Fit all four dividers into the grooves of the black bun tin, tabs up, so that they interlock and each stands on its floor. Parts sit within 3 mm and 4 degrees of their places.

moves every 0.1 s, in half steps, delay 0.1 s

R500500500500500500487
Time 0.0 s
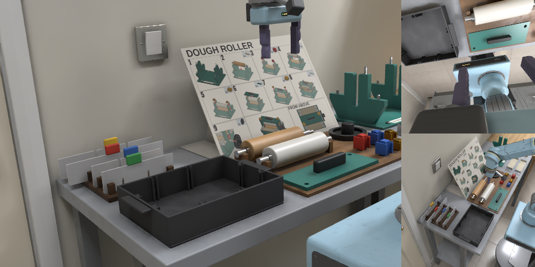C516 R530529483500600500580499560072e587448433

R493502502500504500500
R482508506500508500477
R459516515499516502500
R435526521497528503487
R412536531497540503500
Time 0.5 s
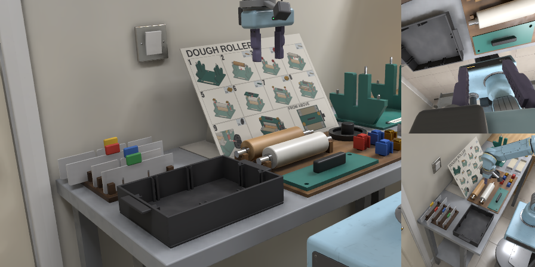C516 R524532485500600500585500552045e584448436

R393544538498550506481
R382548542499560507500
R379548542499566507500
R379546542499570510500
R378548544501572511500
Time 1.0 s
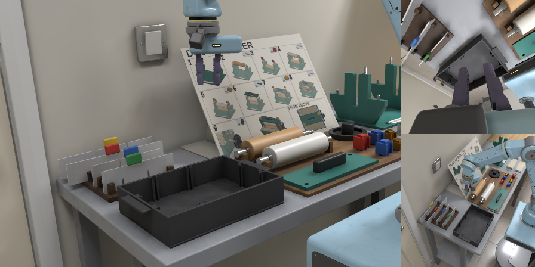C516 R494544495494600500600506503022e561456452

R378548544502572510500
R379548545504570508500
R379548545504570508500
R379548545505568507500
R386554543505558507500
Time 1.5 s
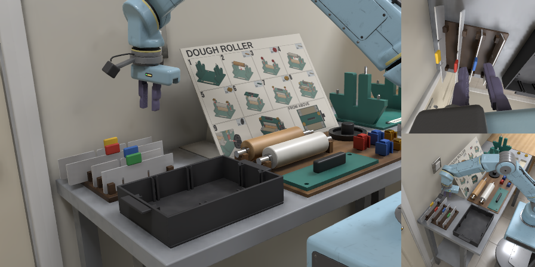C516 R462557507489599508580514441022e534475460

R399562540506544505500
R425556534505530504500
R455542522502516501500
R481522510
R493508505
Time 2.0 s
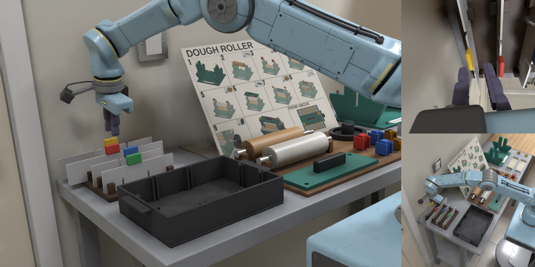C516 R442570515491599514558517420022e513500464

R499500502502500501500
hold
hold
R497500503
R494502508
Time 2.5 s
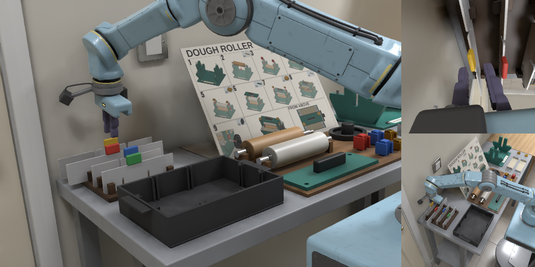C516 R441571515490598515558518420022e513502464

R495508509
R498514506502500501500
R499522502
R498530499500500500500
R501532498494500498500
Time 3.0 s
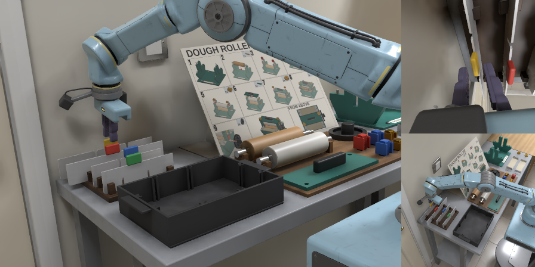C516 R440575517490598515558519421022e512504465

R504526495490500494495
R505518494488500493500
R504514493489500491479
R503506497494500495500
hold
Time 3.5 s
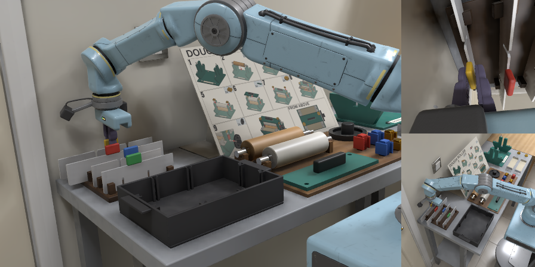C516 R441580515496600507558508419008e510510468

hold
hold
R500492500
R501478498
R503450497500500500500
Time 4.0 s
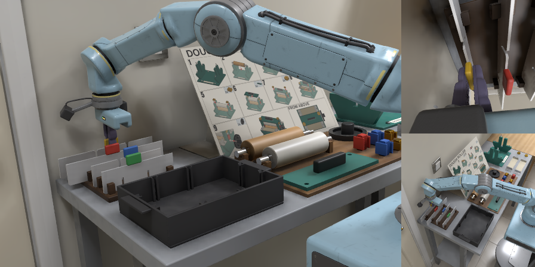C516 R441579515496600506558508419007e510511468

R504424495
R505418491500494500500
R509426486500486500500
R516452477498472499500
R524478468498454499500
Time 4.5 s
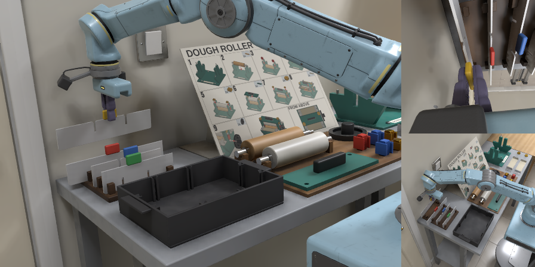C516 R443561513495600506564508424007e513503466

R534496456498436499500
R545500443500422497500
R554500433500414497500
R557500425500412497500
R560500422500410497500
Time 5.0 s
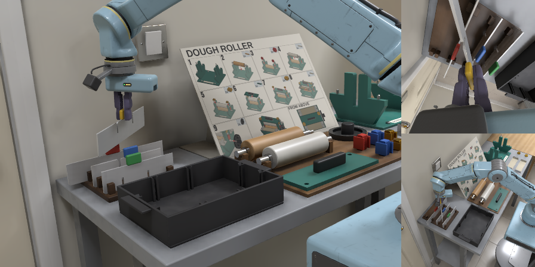C516 R454560498495600502598506481007e524485461

R561500424500410497500
R563500422501410498500
R561500424503410497500
R563498422503410497500
R560500425501410496500
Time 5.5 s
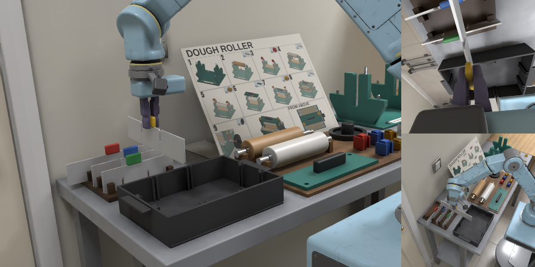C516 R471560477497600499579503561007e539469456

R561500424500408497500
R561500424501410498500
R561500424503412500500
R560500425503410500500
R555502431501412498500
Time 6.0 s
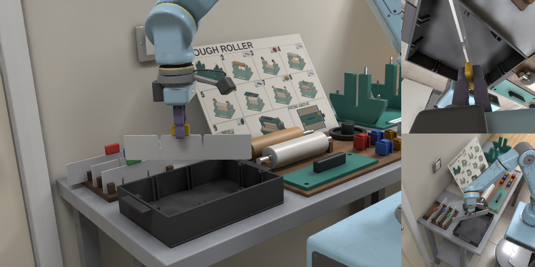C516 R487560456499600500506500600007e551460450

R548502439501414498500e532484490
R536512454501430498500e520492498
R524526471500450500500e500500503
R513530485500470500500e489506507
R505526494
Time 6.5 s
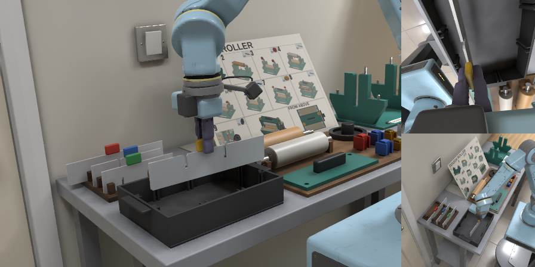C516 R497564444500600500445500583007e558457448

R501516498500498500500
R500506500
hold
R500500500
hold
R498502499
R497506500
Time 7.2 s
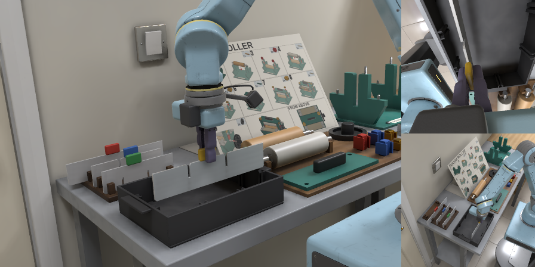C516 R498567443500600500442500582007e555458449

R497512500
R499516502
R500518500
R500518500500498500500
R500522500
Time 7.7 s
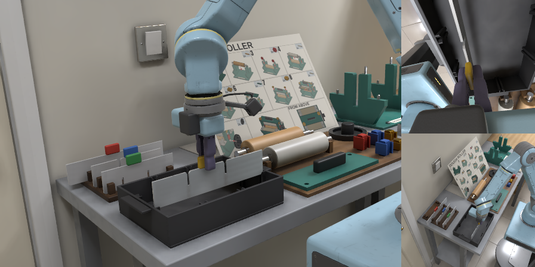C516 R497571443500600500442500582007e553459450

R500528500
R500532500
R499532502
R500528500
R500520500
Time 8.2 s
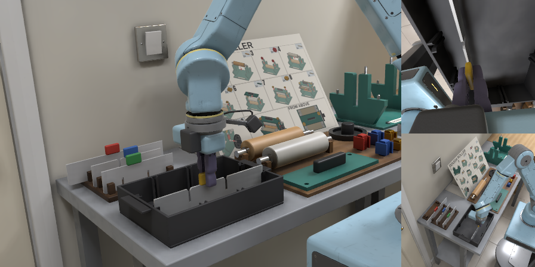C516 R497579443500600500442500581007e547463452

R502514501
R500510500
hold
R500504500
hold
hold
R500500500
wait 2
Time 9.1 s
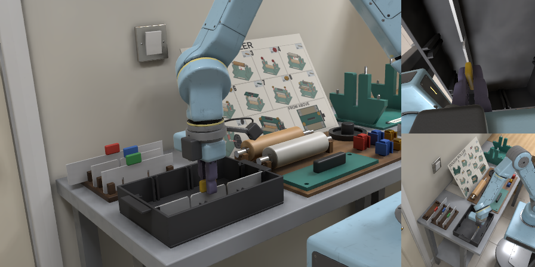C516 R497582443500600500442500581007e545464452

hold
R500500500500500500515
hold
hold
hold
hold
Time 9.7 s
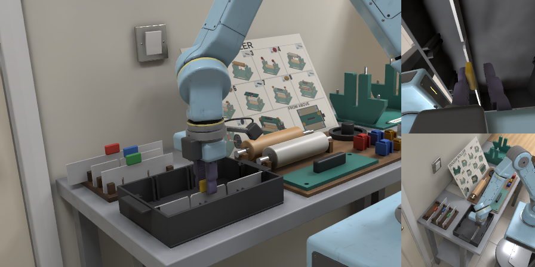C516 R497582443500600500442500581022e545464452

R500488500
R501472498
R497448503
R492434509
R478448526
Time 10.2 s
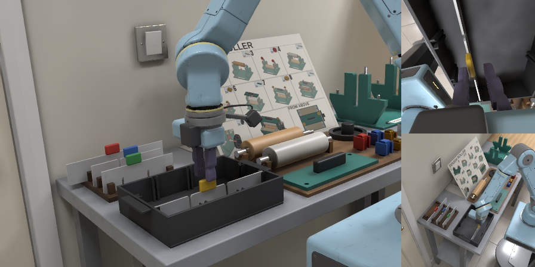C516 R497574444500600500442500581022e549461451

R462474546
R441494571
R428498586
R421500598
R418500601
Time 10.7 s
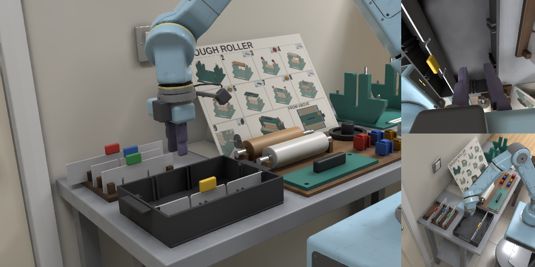C516 R483568461500600500442500581022e548464458

R416500604500498500500
R417500600
R423502592
R435504578
R456510552
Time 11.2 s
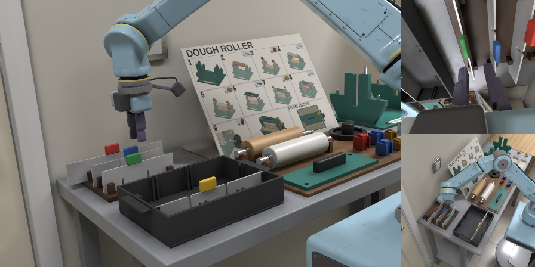C516 R462568487501600500441500581022e535480471

R477516528
R492512509
hold
hold
R502510501
R502522504
